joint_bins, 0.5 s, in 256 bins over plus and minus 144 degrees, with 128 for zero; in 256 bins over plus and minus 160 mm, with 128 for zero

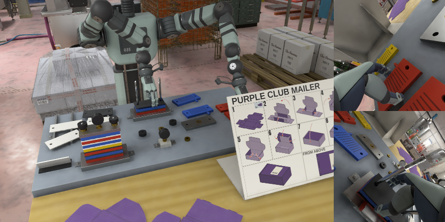R joints 125 -9 58 119 64 16 35, 421 17 62, 1 -1 -100, 100 -2 1, 56, tips 12 4 105, 20 73 105, 5 73 105, -8 36 47. L joints 124 47 18 91 16 4 -45, 572 379 15, 0 0 -100, -100 -2 0, 52, tips 13 -6 105, 20 -71 106, 6 -71 105, -8 -34 52. Torso joints 668. Base. Camera 1526 -210 648, -84 22 -49, 28 96 -4

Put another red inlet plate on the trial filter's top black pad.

127 128 128 128 128 129 128 132 128 126 128 128 128 128 128 129 128 128 128 128 128 128 128 128 128 128 128 118 128 128 127 128 128 128 128 128 128 128 128 125 128 128 128 128
